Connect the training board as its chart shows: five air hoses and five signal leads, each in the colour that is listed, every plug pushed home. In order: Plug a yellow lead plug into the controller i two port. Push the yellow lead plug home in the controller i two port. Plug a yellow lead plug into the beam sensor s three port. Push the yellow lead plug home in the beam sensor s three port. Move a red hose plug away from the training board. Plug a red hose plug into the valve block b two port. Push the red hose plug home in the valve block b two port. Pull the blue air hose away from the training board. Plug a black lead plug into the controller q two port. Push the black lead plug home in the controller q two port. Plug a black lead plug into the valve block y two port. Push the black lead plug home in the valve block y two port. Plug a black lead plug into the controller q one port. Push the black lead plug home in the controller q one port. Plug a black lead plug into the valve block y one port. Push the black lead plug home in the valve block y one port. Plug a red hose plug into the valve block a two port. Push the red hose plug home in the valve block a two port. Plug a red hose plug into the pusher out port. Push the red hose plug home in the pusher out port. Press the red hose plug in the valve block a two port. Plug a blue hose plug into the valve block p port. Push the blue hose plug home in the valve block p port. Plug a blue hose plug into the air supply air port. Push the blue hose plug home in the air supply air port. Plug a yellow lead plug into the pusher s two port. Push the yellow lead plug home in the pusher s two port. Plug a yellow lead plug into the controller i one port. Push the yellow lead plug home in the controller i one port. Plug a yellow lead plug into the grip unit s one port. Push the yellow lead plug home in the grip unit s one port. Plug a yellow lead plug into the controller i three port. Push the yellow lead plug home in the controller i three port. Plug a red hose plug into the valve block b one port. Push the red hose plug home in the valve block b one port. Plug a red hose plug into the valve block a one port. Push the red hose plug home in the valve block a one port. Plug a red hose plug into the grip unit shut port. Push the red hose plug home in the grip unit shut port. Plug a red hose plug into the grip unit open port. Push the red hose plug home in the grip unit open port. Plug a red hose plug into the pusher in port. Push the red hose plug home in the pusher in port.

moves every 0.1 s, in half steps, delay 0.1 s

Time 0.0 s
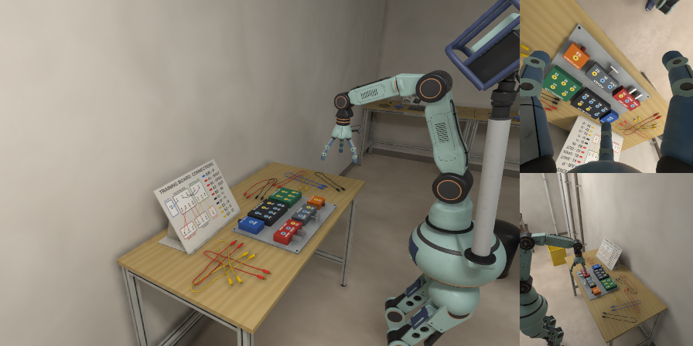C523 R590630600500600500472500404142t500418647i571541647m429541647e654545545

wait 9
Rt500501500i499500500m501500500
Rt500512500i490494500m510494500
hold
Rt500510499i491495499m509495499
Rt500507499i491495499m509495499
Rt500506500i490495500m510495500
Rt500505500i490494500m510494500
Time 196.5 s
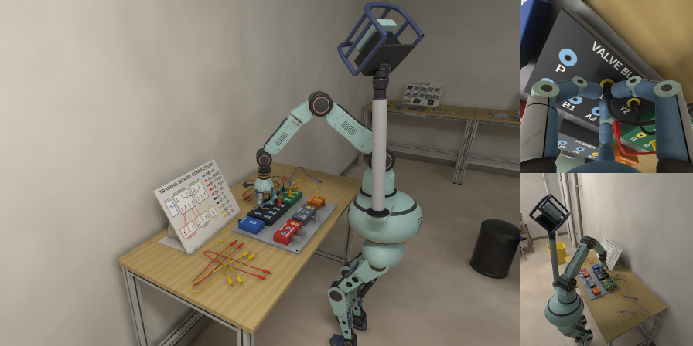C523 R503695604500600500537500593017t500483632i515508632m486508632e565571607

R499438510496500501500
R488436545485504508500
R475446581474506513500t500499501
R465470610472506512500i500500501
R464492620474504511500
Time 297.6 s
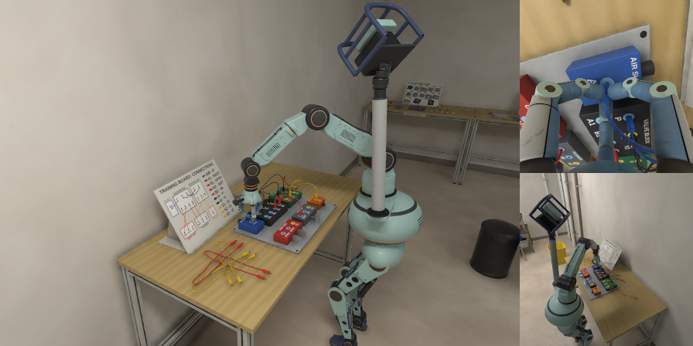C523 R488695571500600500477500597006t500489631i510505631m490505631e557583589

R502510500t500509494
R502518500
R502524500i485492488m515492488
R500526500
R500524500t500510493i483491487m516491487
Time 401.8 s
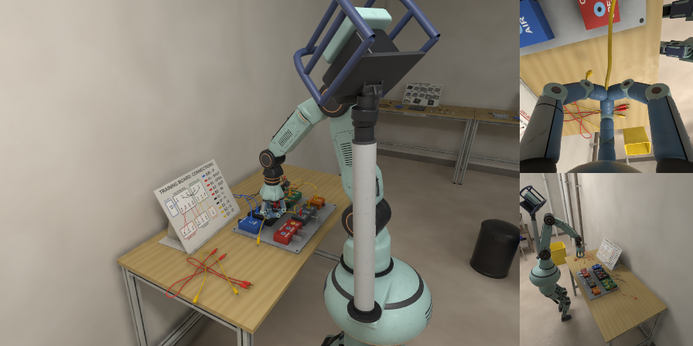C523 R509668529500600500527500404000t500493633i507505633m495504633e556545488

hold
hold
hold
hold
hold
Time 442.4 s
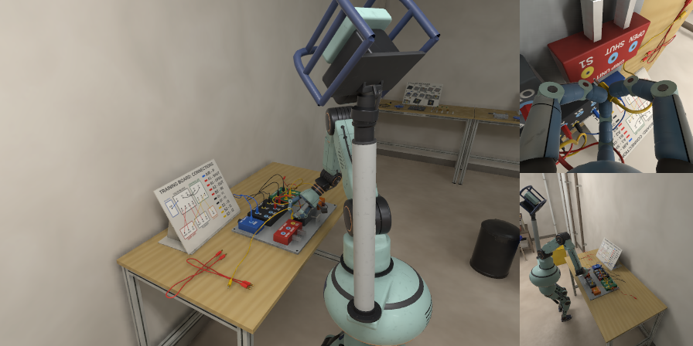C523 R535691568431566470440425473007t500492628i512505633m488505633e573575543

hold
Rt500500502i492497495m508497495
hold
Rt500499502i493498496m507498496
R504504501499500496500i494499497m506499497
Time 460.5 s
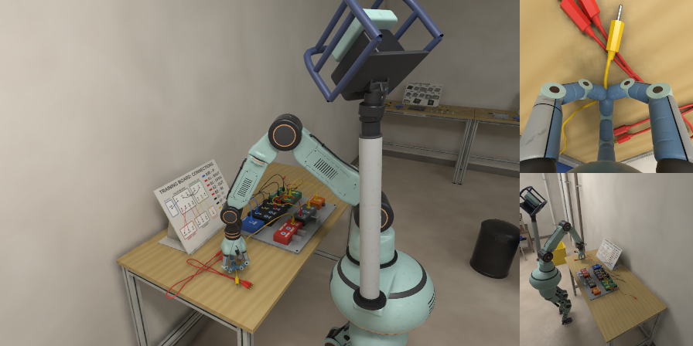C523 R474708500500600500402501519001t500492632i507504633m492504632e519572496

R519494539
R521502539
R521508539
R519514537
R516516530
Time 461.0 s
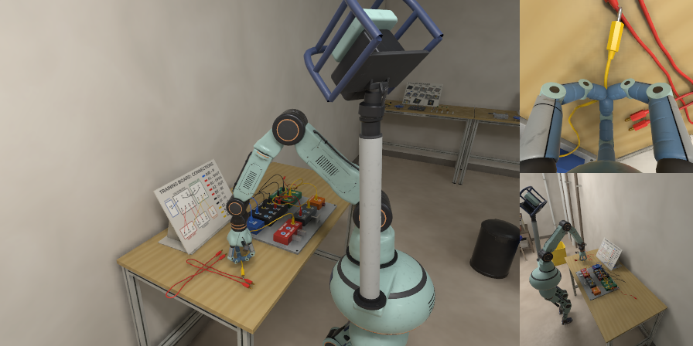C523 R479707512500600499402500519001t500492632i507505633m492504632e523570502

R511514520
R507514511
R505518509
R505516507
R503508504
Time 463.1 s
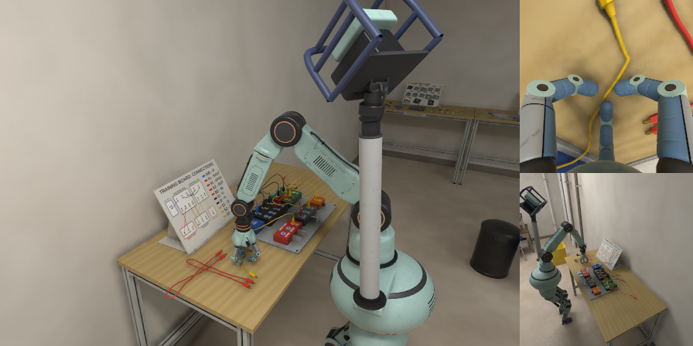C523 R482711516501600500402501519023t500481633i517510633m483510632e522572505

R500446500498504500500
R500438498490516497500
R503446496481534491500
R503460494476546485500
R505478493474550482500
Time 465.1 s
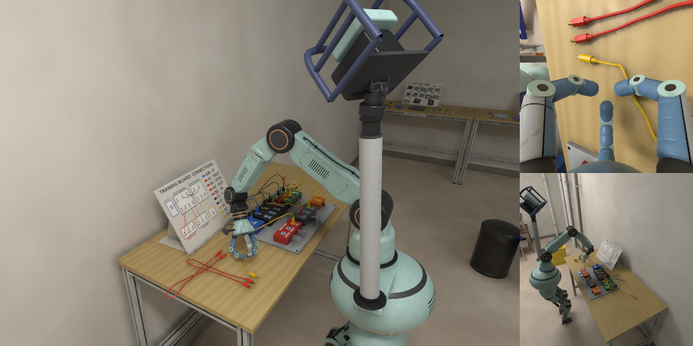C523 R486703510520582446471557577023t500481633i517510633m483510632e520582519

R512508459500474500500
R512510459498470500500
R512512459498466500500
R511512463500466498500
R510514467500466498500
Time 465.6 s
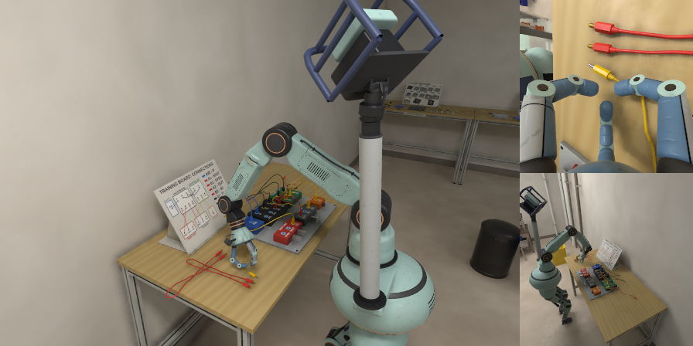C523 R489706498535582454450558565023t500481633i517510633m483510632e515584510

R508516473498468500500
R507514481498478500500
R506510489
R505514491
R505516491
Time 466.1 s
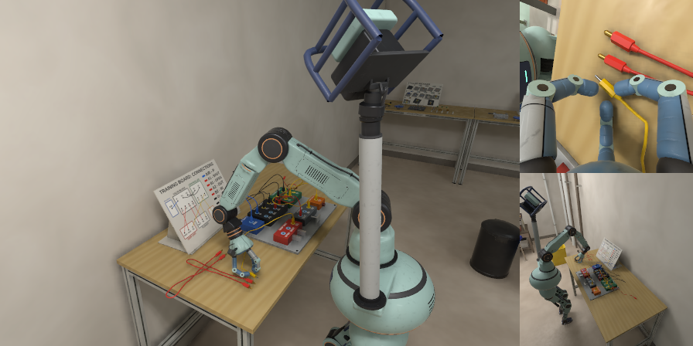C523 R491710494542581460441558555023t500481633i517510633m483510632e511587506

R503512494
Ri500501500
hold
Rm501502501
Rt500506499i496499500m504499501
R502504498
Rt500505500
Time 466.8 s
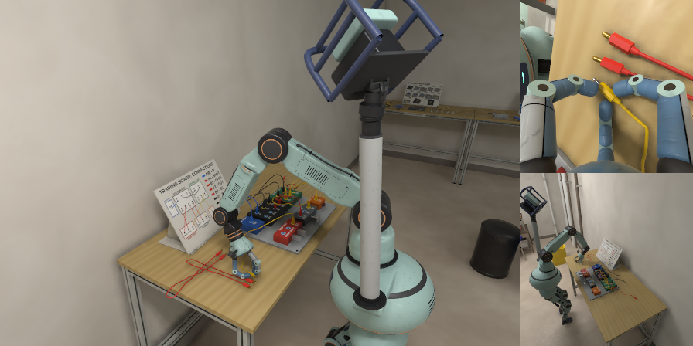C523 R491711493542582460441558556018t500484633i515508632m484508632e511587506

R500504500t500503500i496499500m505499500
Rt500501499i498500499m503500498
R500506500t500503498i495498497m505498497
hold
hold
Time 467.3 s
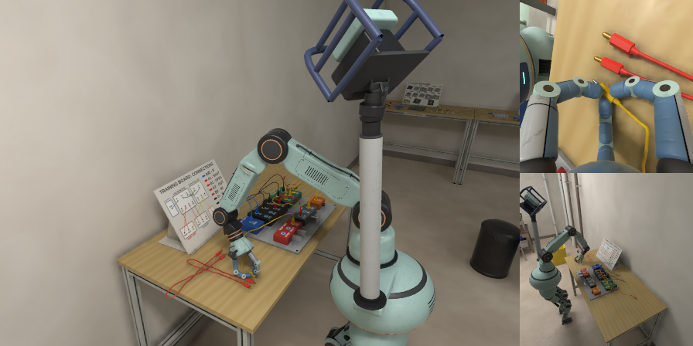C523 R491711493542581460441558556011t500487631i512506632m487506632e511587506

Rt500503499i495498497m506498497
hold
Rt500503499i493497496m507498496
R500496498
R500484498
R500470500t500502500m508498496
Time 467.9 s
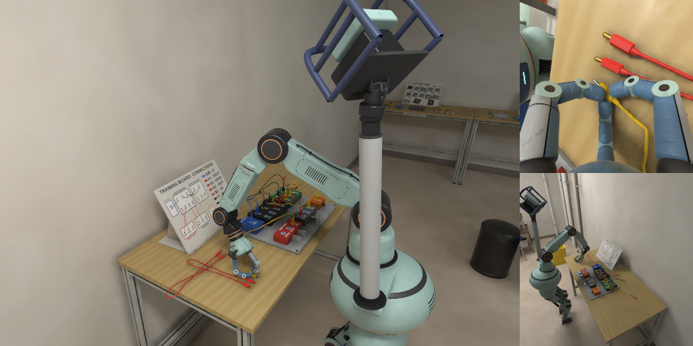C523 R491709493542581460441558556009t500490630i512505632m487505632e512586506

R502458502
R500450502
R500450500
R500462498
R500474500m507497495
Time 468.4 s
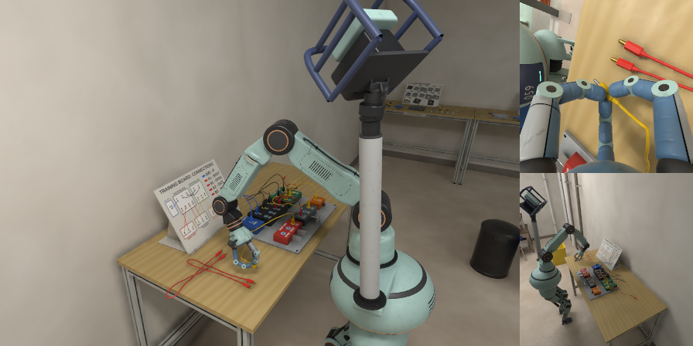C523 R492697493542581460441558556008t500490630i513505632m488505633e517578504

R500486500
hold
hold
hold
hold
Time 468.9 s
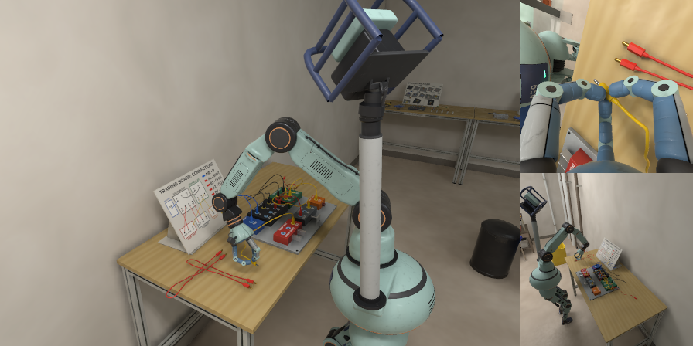C523 R492696493542581460441558556008t500490630i512505632m488505632e517577504

Rm507498495
hold
hold
hold
hold
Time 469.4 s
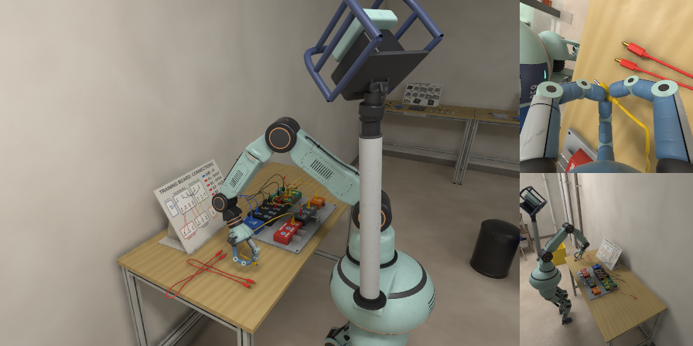C523 R492696493542581460441559556008t500490630i513505632m488505632e517577504

Ri492498495
R500494500t500501499
R500468500
R506446503
R530444514498500498500t500501500
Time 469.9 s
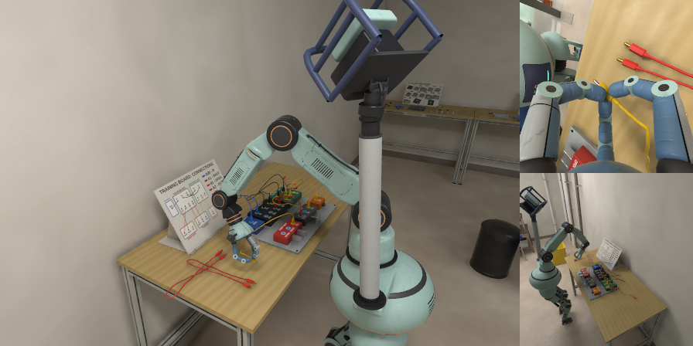C523 R492691493542581460441558556008t500491629i512505632m488505632e519575504

R555464528495500493500m507498496
R570508538493500493500
R571546540495500493500
R547556526497500494500
R519554511
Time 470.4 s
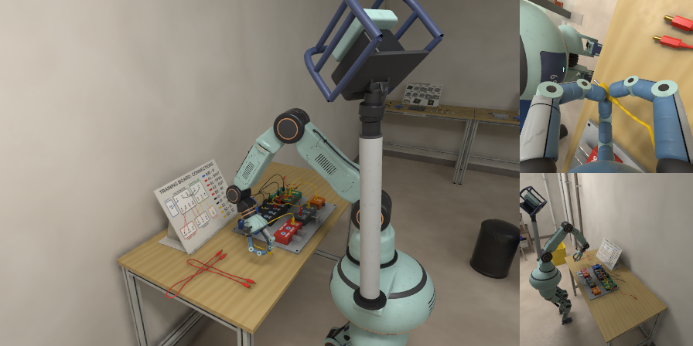C523 R508693501546577456444564553008t500491630i512505632m488505632e524572510

R508572503
R504582501
R500558500500500500500
R498530502
R500514500
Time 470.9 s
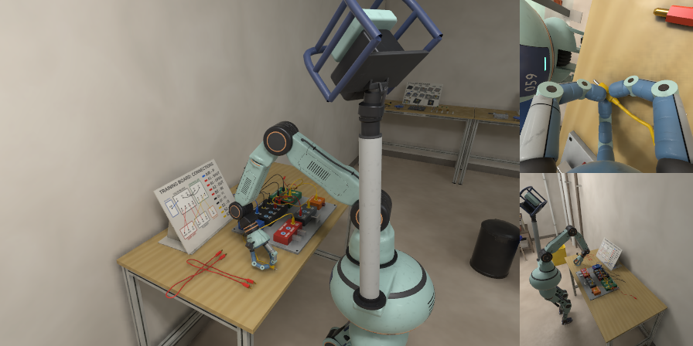C523 R509708502547576456445565553008t500491630i512505632m488505632e517584514

R502510500
Rm507499496
hold
hold
Ri494498496m505499497
R500502500i498499499m501500499
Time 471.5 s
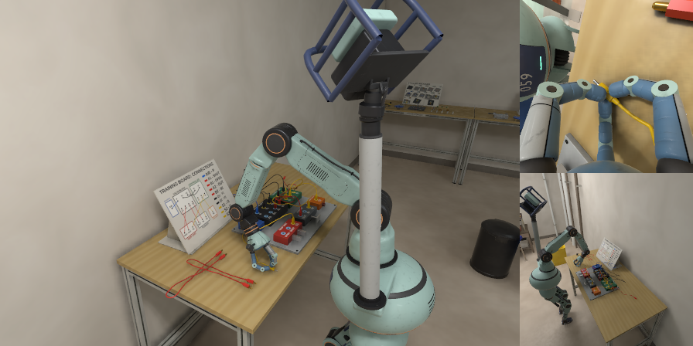C523 R509710502547577456445564553007t500491630i512505632m488505632e516584514

Rt500499500i501501500m499501500
R500498500t500496500i503502500m497502500
R500488500t500494500i505503500m496503500
R500480500m496502500
R500484500t500496501i502502500m498502500
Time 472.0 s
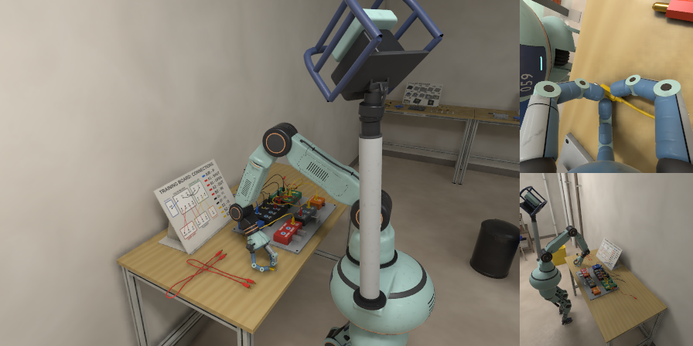C523 R509708502547577456445564553016t500486630i516507632m485507632e517583514

Rt500496502i500502500
Rt500497502
Rt500498502m500501501
R500500500500498500500t500499501
R496498501502490502500
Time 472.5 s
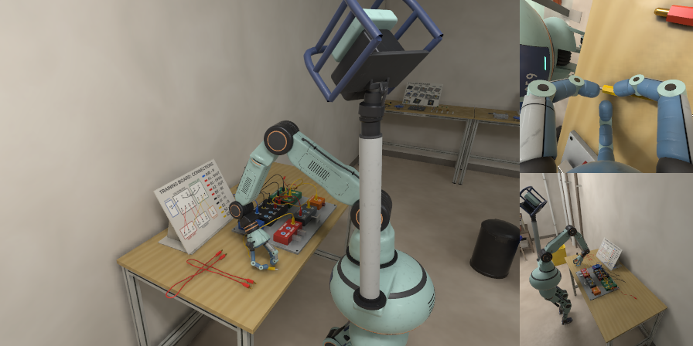C523 R509707502547577456445564553021t500482632i517509632m484509632e517582514

R490494503501480504500t500499500
R483492504503470506500
R481492504503462508500
R479490503503458506500
R479490505503458506500
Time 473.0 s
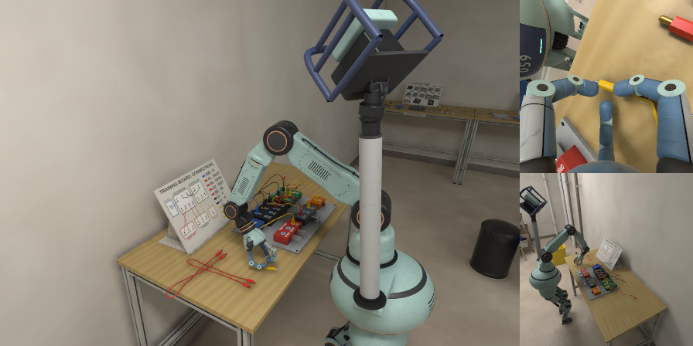C523 R505705503552580470430560538022t500481632i517509632m483509633e516581508

R483492504503466504500
R488494502502474502500
R486494502502474500500
R485494504502470500500
R490496503502480500500
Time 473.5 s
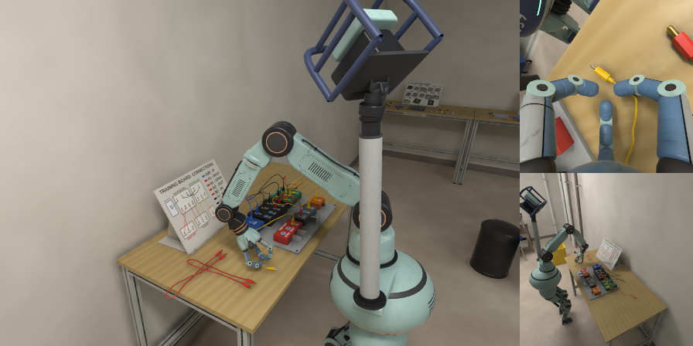C523 R501703505556582488420557516022t500481632i517509632m483509633e514580502

R496498501500492500500
hold
hold
R515508494502500502500
R530514490501500504500
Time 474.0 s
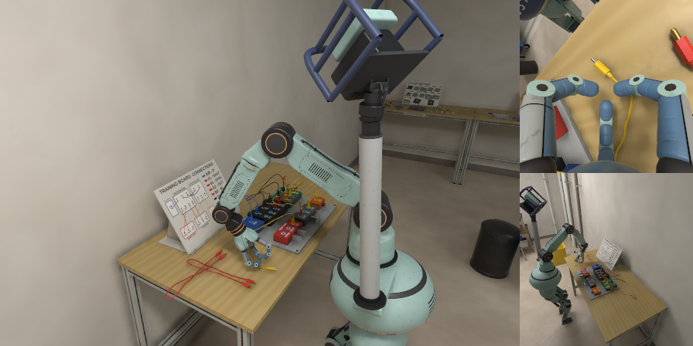C523 R500703505557582492419557511022t500481632i517509632m483509633e514580501

R536520489501500506500
R533524492501500506500
R523520495
R512514498
R508516497
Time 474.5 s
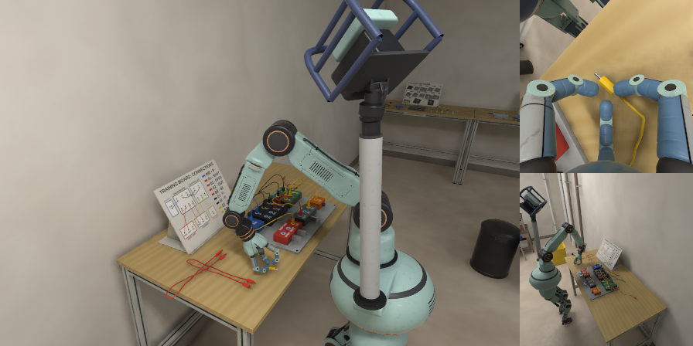C523 R508708503553584493416554511022t500481632i517509632m483509633e515579501

R508520497
R506514499
hold
Ri500502501m500502500
hold
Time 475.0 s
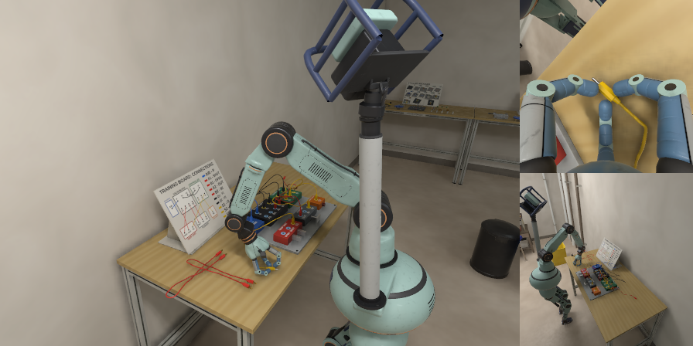C523 R509711503553585493416553512021t500481632i516508632m484508632e514580501

Rt500505500i496499501m504499500
R500504500m504499501
R498504500
R498506500t500499500i499501500
Rt500501499i497500498m502500498
R500508502t500503499i495499497m503499497
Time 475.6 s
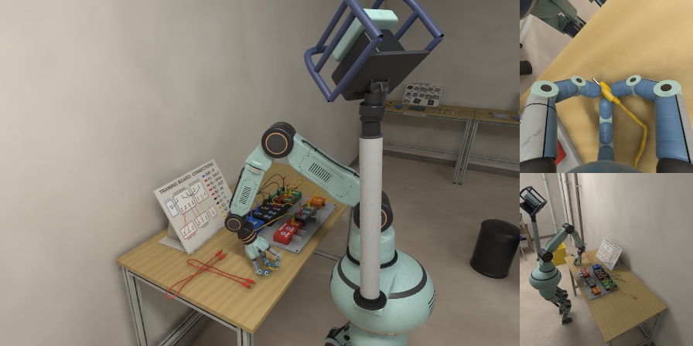C523 R509711503553584493416554511015t500484632i514506633m487506633e514580501

R500508500t500503499
R500508500i496500498m502500499
hold
hold
R500504502
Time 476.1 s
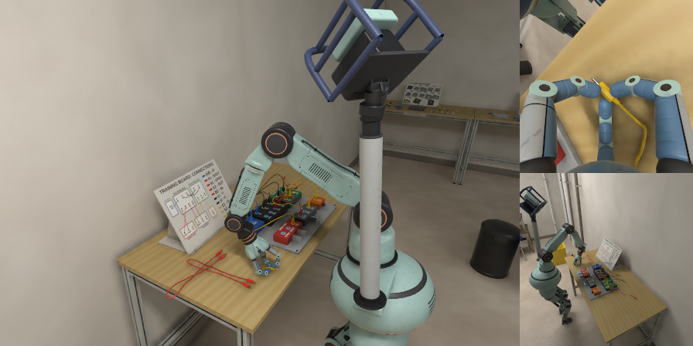C523 R509711503553584493416554511013t500484631i513506631m488506631e514580501

R500498502
R500486500
R500470500i497499498m502499499
R500458500i496498498m504499498
R500452500t500503499i494498497m506498497
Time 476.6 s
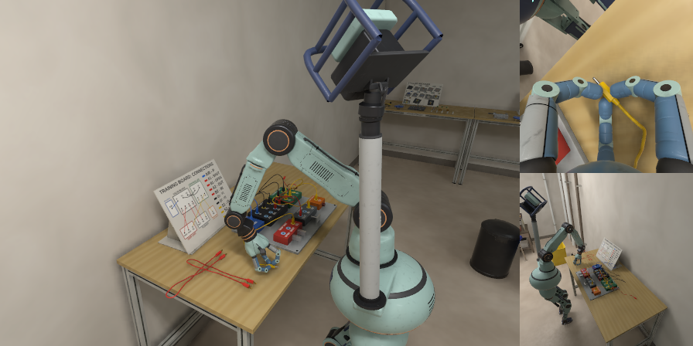C523 R509705503553584493416553512012t500486631i513506631m487506631e517576500

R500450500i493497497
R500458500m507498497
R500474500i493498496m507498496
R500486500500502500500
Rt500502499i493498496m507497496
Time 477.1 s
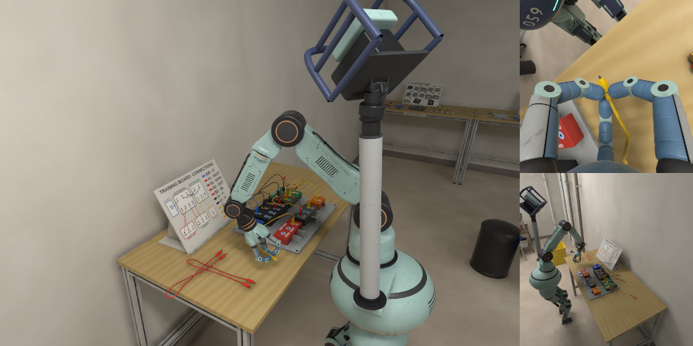C523 R509696503553585493416553512008t500488631i511505631m489505631e522570499

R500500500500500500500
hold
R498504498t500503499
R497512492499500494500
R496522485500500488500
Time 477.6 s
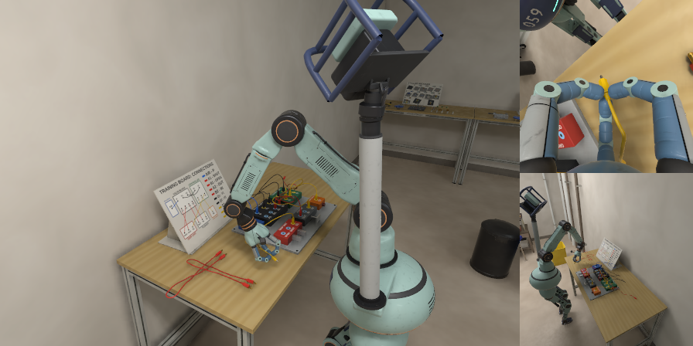C523 R509697502554584493417555512008t500488631i511505631m489505632e520571499

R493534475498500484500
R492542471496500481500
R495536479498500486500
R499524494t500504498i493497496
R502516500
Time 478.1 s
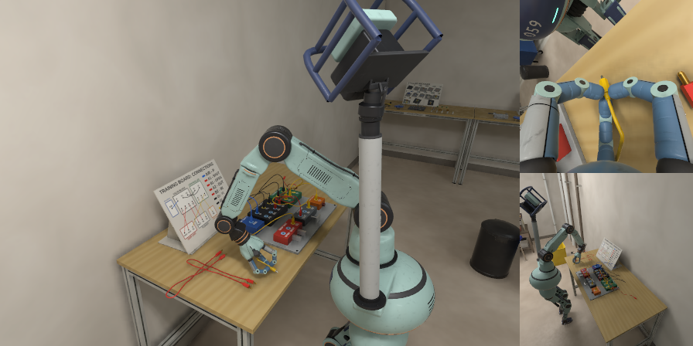C523 R508706497564576492425565511008t500488631i511505631m489505632e511583497

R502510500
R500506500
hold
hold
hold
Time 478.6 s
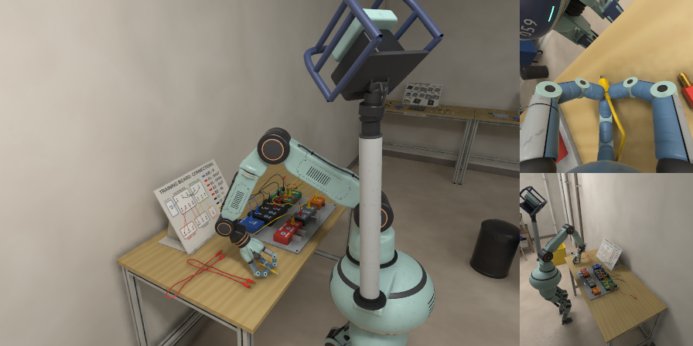C523 R508707497564576491425565511008t500489631i511505632m489505632e510584497

Rt500503498i494497496m506497496
R500502500t500499499i499500498m501500498
Rt500494501i504503500m496503500
R500500500t500493502i506504501m494504501
R500488500t500494502
R500480500
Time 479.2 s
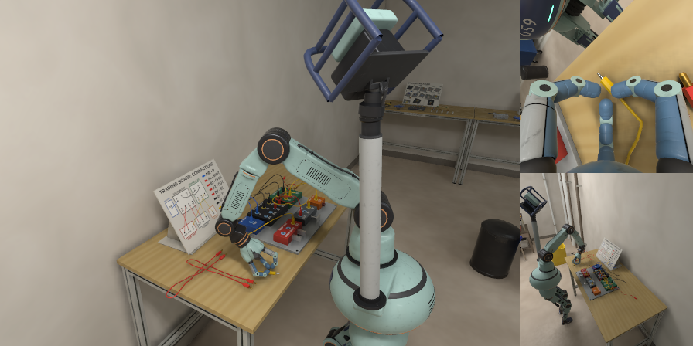C523 R508706497564576491424565511019t500482633i515509632m485508632e511583497

R500484498t500499500
hold
hold
hold
R504512501501506508500
R508524501502512516500
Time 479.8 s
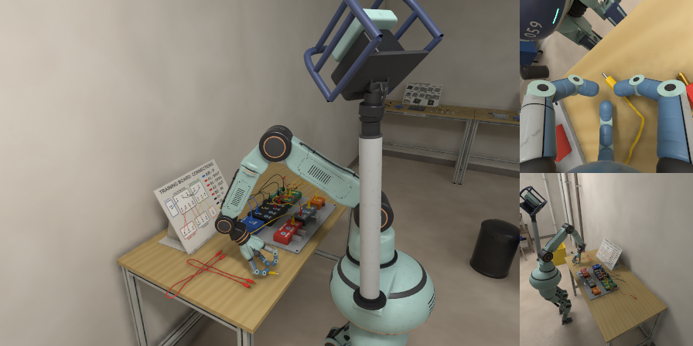C523 R508705497563577491424564511022t500481633i516509633m483509633e512581498

R508522501500510512500
R506514501501506506500
R506516501499504504500
R506518499
R504512499500500500500
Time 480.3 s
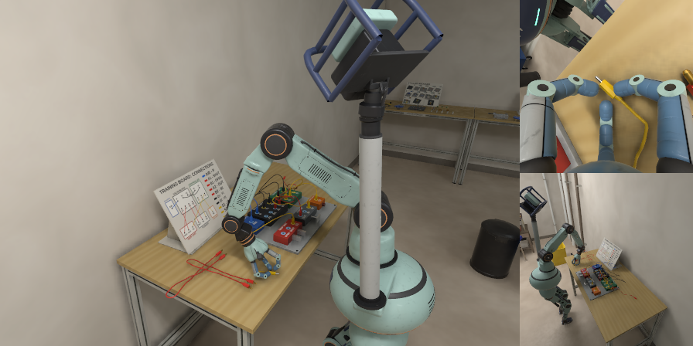C523 R510710497556582487420558517022t500481633i516509633m483509633e513581499

hold
hold
Rt500506500i496499501m504499501
R502504500
Rt500505500i496499500m505499500
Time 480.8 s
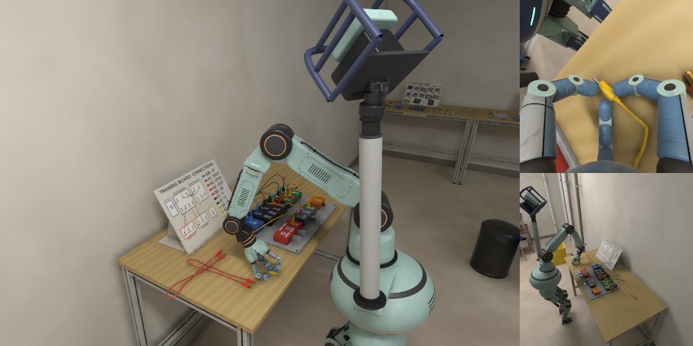C523 R509711497556582488420557517017t500484633i515508633m484507633e513581499

R500506500t500500499i499501499m501501499
Rt500502499i497499498m503500498
R500508500t500503498i495498497m503499498
Ri496499498
hold
